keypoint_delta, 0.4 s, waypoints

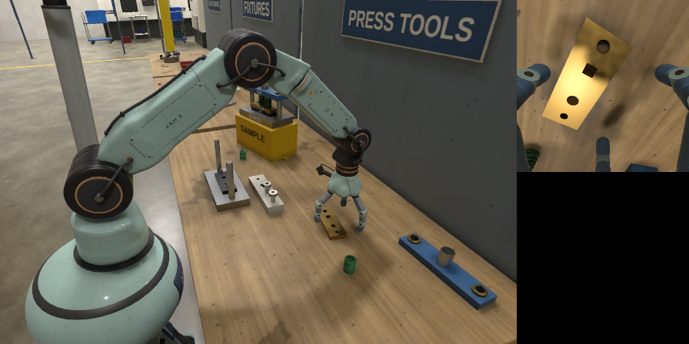R 228 576 742, 0 100 1, 99 0 16, 119, tips 0 -68 147, 59 34 147, -58 34 147. Base. Camera 608, -1 50 87, 100 2 0

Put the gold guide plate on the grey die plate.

R500513500495501499504500501t500500500i500500500m500500500 B500500500
